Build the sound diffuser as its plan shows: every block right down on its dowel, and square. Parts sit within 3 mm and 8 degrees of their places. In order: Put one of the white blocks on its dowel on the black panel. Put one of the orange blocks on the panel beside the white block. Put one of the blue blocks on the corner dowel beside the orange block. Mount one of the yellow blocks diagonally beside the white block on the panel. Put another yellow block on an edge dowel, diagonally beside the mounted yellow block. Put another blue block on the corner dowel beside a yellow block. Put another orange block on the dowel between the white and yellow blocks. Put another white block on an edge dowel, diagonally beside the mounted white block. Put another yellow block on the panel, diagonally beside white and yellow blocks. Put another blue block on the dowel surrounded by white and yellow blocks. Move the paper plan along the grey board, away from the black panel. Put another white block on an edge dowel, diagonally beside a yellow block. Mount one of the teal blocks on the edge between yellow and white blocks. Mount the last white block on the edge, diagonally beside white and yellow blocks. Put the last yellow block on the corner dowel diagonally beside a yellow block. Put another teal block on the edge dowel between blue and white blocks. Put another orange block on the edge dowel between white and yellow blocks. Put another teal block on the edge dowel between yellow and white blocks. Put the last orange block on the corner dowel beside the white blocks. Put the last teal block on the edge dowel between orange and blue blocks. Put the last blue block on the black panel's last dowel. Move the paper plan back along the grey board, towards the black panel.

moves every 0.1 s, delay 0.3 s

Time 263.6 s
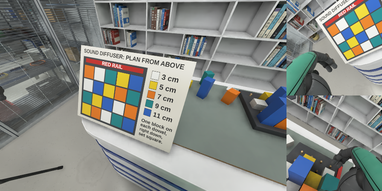C541 R657555322483598506543502590061t515509625i524585626m506586626r490540562l478540556e627531223 L421534279500600500480500402062t515492624i524414625m506414625r490460566l479461560e371539207 E500522

R462505542498511495500r500500502l500500501e489487536
R462510540497511495500r500500502e485490540
R464517540497510495500e482492541
R466523537498509495500r500500501
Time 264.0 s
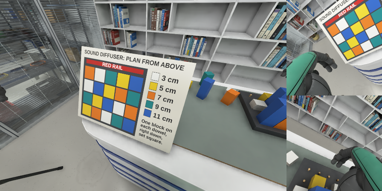C541 R642554339490599504556502583062t515508625i524585626m506586626r490540564l478539559e624527238 L421535280500600500480500402062t515492624i524414625m506414625r490460566l479461560e371540207 E500522

R471533531499508496500
R477540525499507497500
R485544517499505498500
R490542510
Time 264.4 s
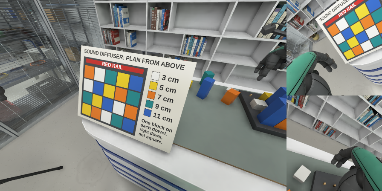C541 R629561354497600501566501575062t515508625i524585626m506586626r490540566l478539560e616524253 L421535279500600500480500402062t515492624i524414625m506414625r490460566l479461560e371539206 E500522

R496533504500501499500e497507505
R498522501
R500510500
hold
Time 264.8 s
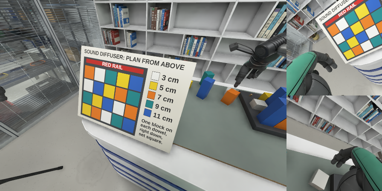C541 R623579361500600499571501571062t515508625i524585626m506586626r490540566l478539560e613528259 L421535279500600500480500402062t515492624i524414625m506414625r490460566l479461560e371539206 E500522

hold
hold
R500506500t500505500i500495500m500494500
R500512500t500510500i500489500m500489500
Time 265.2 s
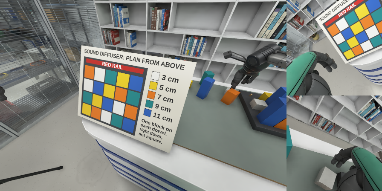C541 R623582361500600500571500571062t515508625i524585626m506586626r490540566l478539560e613529259 L421535279500600500480500402062t515492624i524414625m506414625r490460566l479461560e371539206 E500522

R501516500t500511500i500489500m500488500
R500513499t500510500
R500508499t500503500i500494500m500494500
Rt500503500
Rt501506498i499496499m500496498
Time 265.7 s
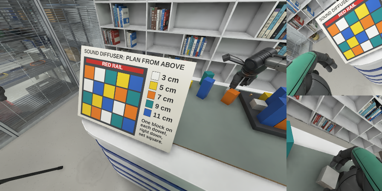C541 R623587361500600500571500570040t515519625i524574626m506574626r490540566l478539560e613531259 L421535279500600500480500402062t515492624i524414625m506414625r490460566l479461560e371539206 E500522

R500499500t502523494i499490497m500490496r500501498l501500498
R500492500t503535488i498484495m500484494r500500497
R501482500t503532490i498485496m500486495l501500497
R504469497501499500500i498484496m499485495r500500497
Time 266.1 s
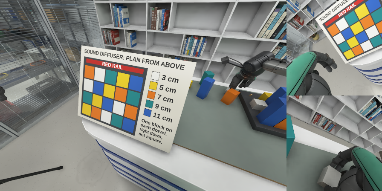C541 R623588361500600500571500571035t515521624i524571625m506571625r490540565l479539559e613531259 L421535279500600500480500402062t515492624i524414625m506414625r490460566l479461560e371539206 E500522

R510460494501497500500t503528491i498485496m499486495r500500497l501500497
R520457489500494500500t502525493i499487497m499487496r500500497
R529461484499491500500t502521495i499489498m500489497r500500497l500500498e511489482
R538471479499488500500t501519495i499490498m500490497r500501497l500500498
